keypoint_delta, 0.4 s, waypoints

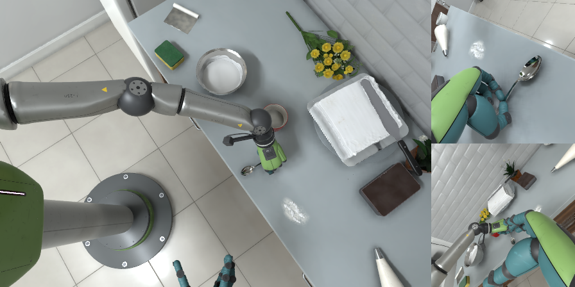R -37 688 -109, -9 15 98, 97 23 6, 96, tips 15 -12 123, 21 106 124, 4 106 125, -13 107 122, -28 104 102. L 160 971 175, 17 97 16, -33 -10 94, 0, tips 18 -38 106, 19 -55 107, 7 -44 63, -10 -41 57, -21 -41 52. Camera 969, -1 97 23, 100 2 0

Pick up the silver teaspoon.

R500500500 L500497511468505488474504490t499497499i501504498m500499499r500499499l500500500
